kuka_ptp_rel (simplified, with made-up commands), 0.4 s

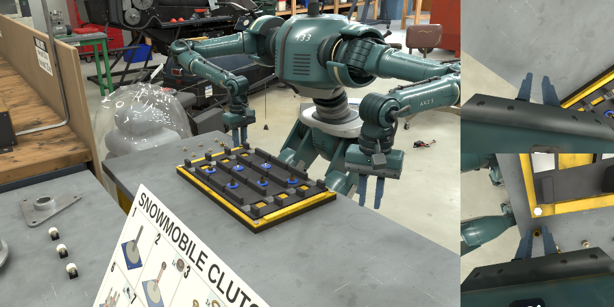R joints 86 31 -110 132 72 -76 9, 274 -87 16, 0 0 -100, 100 8 0, 21. L joints 118 96 -119 99 87 -89 -145, 345 539 102, 1 0 -100, 51 -86 0, 21. Torso joints 315. Base. Camera 1019 1070 585, -48 -78 -40, -84 54 -5

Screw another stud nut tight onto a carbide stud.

R: PTP_REL {A1 -0.06, A2 -0.10, A3 -0.02, A4 -0.10, A5 -0.04, A6 0.02, A7 0.02}
R: GRIP(0.0)
